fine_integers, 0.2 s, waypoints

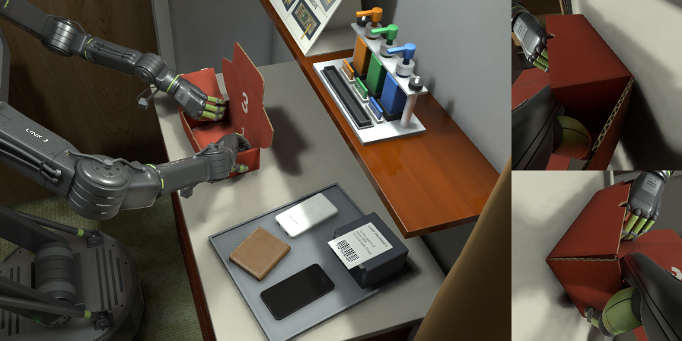R 594 -155 831, 64 13 -76, -13 99 6, 18, tips 14 33 123, 21 67 125, 4 64 124, -13 61 121, -27 63 109. L 577 46 833, 81 7 -58, -9 100 0, 0, tips 16 -36 125, 21 -49 125, 4 -50 124, -13 -49 122, -29 -49 109. Base. Camera 351 -1050 1781, 21 66 -72, 96 -29 1
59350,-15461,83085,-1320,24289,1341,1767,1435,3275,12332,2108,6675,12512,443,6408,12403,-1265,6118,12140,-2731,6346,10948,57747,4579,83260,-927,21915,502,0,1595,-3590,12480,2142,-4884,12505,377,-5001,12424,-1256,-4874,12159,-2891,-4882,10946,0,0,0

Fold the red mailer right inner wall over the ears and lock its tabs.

59482,-15661,83044,-962,24346,2300,136,1844,6162,11070,1994,4986,11984,405,5433,12058,-1165,5618,11940,-2735,6406,10950,57570,4827,82469,-929,22012,508,48,2105,-5224,11885,2042,-4384,12305,386,-4904,12388,-1221,-4588,12078,-2925,-4872,10941,-3,0,4
